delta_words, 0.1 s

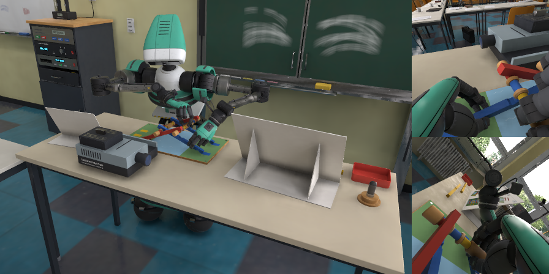R -78 613 1460, 24 90 -37, 83 -38 -40, 16, tips 15 29 124, 24 60 126, 6 60 125, -10 42 56, -22 41 51. L -50 678 1386, -50 84 21, 38 -1 92, 10, tips 14 -34 125, 24 -58 126, 6 -59 125, -10 -43 55, -22 -42 51. Base. Camera 715, 1 42 91, 100 -2 0

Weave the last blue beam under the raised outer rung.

R up 1 close 15t503522493i498489496m499490496r500500500l501499501 L right 0 open 3t500501500i500498500m500498500r500500500l500500500 B500500500
